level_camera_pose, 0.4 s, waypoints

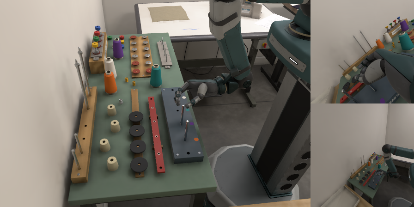R 97 549 616, -59 22 -78, -80 1 60, 20, tips 15 29 124, 21 64 125, 4 64 125. Base. Camera 1513, 0 67 74, 100 0 0
R524637404441522422420501560020t500500500i500500500m500500500 B500500500

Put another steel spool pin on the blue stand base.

R509627399441522422420501561021i500499500
